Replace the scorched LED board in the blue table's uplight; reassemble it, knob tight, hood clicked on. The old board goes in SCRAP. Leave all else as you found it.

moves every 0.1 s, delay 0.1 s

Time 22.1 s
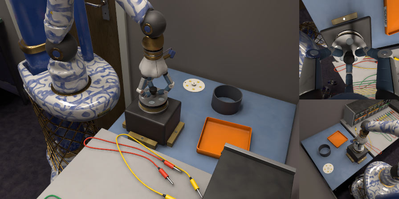C541 R502647430500600500509500400033t500476632i521512633m479513632e440541460

R500499500500555499500
R500499500500555499500
R499500499500556500500
R500500500500555500500
R500500500500555500500
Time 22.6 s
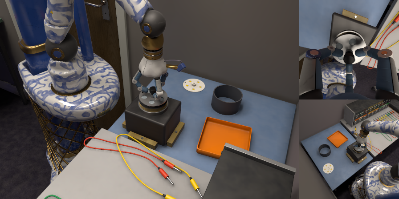C541 R502647429501600500420500440033t500476632i521512633m479513632e441541461

R500500500500554500500e502501506
R500500500500555500500
R500499501500551500500
R500499500500534500500
R500500500
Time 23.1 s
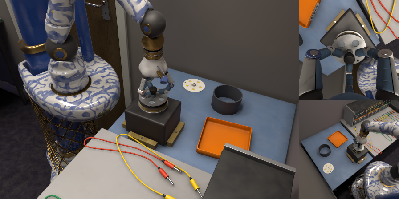C541 R502647430501600500405501530033t500476632i521512633m479513632e441541463

hold
hold
Rt500502500i497498499m502499500
Rt500505500i495497499m504497500
hold
R500500500500496500500i496498500m504497500
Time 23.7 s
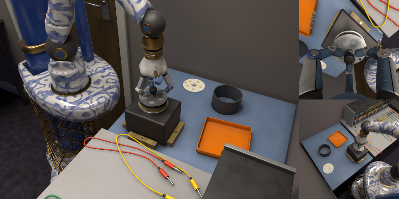C541 R502647430501600500406501534027t500479632i518510632m481511632e441541464

R500500500500477500500t500503500i501500500m504498500
R500500500500458500500t500499500i498499499m502499499
R500500500500448500500t500503498i493496496m506497496
R500500500500445500500t500506495i488493492m511495492
R500500500500444500500t500508495i488492492m512494492
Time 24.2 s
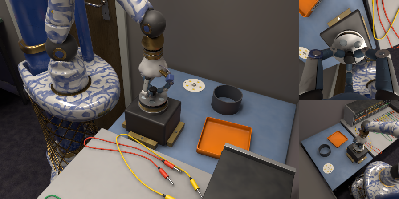C541 R502647430501600500404501473023t500480632i516510632m483509632e441541462

R500499500500445500500
R500499500500445500500
R500499500500445500500
R500499500500445500500
R500499500500445500500
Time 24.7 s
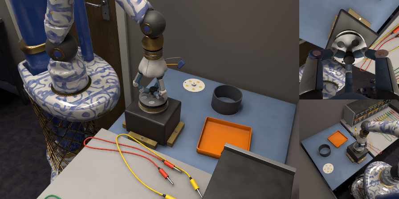C541 R502647430501600500472500404021t500481631i516510632m484508632e440541461

R500499500500445500500
R500499500500445500500
R500499500500446500500
R500499500500444501500
R500499500500445501500
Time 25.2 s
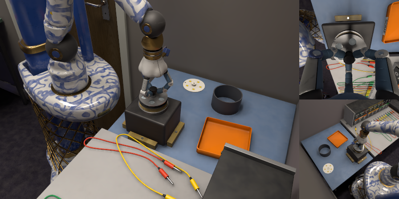C541 R502647430501600500565499424021t500481631i516509632m484508632e439541459

R500499500500444500500
R500499500500445500500
R500499500500445500500
R500499500500445500500
R500499500500445500500i490492492m512496493
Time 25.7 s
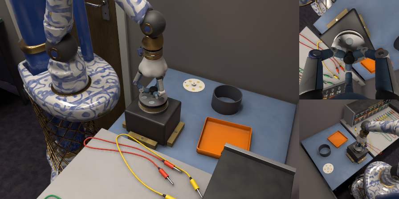C541 R502647430501600500599499516021t500481631i516509632m484508632e439541458

R500499500500445501500
R500499500500446500500e501500501
R500499500500444500500
R500499500500444500500
R500498500500444500500
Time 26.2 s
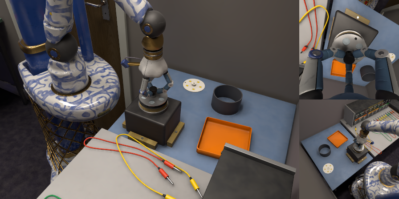C541 R502647430501600500539500592021t500481631i516509632m484509631e439541458

R500498500500444500500
R500498500500444500500
R500498500500445500500
R500498500500445499500
R500497500500449499500
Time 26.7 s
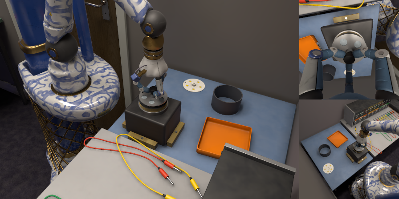C541 R502647430500600500442500582021t500481631i517509632m484509632e438540457

R500497500500468500500
R500498500500487500500
hold
hold
R500498500500501500500t500505497i491494494m508496495
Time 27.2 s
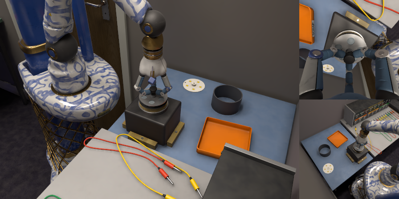C541 R502646430501600500415501553021t500481631i517509632m484509632e438540456

R500499500t500502499i497498498m503499498
Rt500499500i501500500m499500500
R500500500t500499500i501501500m499501500
Rt500498500i501501500m499501500
R500500500500504500500t500498500i501501500m498501500
R500500500500523500500t500496500i503501500m497502500
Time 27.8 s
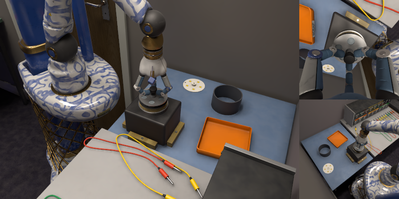C541 R502646430501600500416501554026t500479632i519510632m483510632e438540456

R500500500500542500500t500497500
R500500500500552500500
R500500500500555500500i501501500m498501500
R499500500500555500500
R499500500500554500500t500499501i500501500
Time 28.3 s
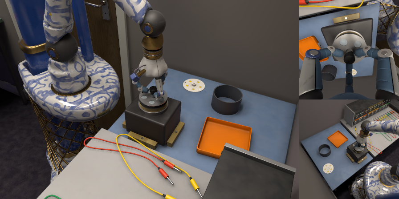C541 R502646430501600499482501598032t500476632i521511632m479512632e438540457

R500500500500555500500
R500500500501556500500
R500500500501555500500
R500499500500554500500
R500499500500555500500
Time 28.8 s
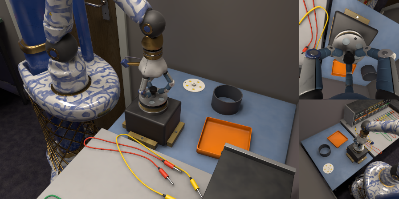C541 R502647430501600500574499568034t500475633i521512632m479512632e438540458

R500500500500555500500e503500505
R500500499500555500500
R500500500500555500500
R500500500500555500500
R500500500500555500500
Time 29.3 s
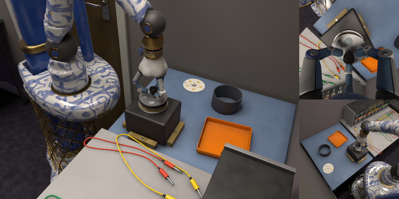C541 R502647430501600500597499474034t500475633i521512632m479512632e440540460

R500499500500556500500
R500499500500555500500
R500499500500555500500
R500500500500555499500
R500500500500556499500
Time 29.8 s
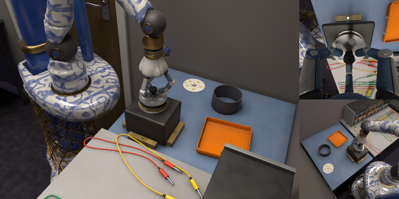C541 R502646430500600500529500404034t500475633i521512632m479512632e440540460

R500500500500555500500
R500500500500555500500
R500500500500555500500
R499499500500555500500
R500499500500555500500
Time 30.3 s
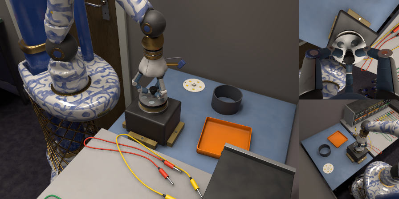C541 R502647430501600500434500425034t500475633i521512632m479512632e440541461

R500500500500555500500
R500500500500555500500
R500500500500555500500
R500500500499552500500e503501506
R500500500499532500500
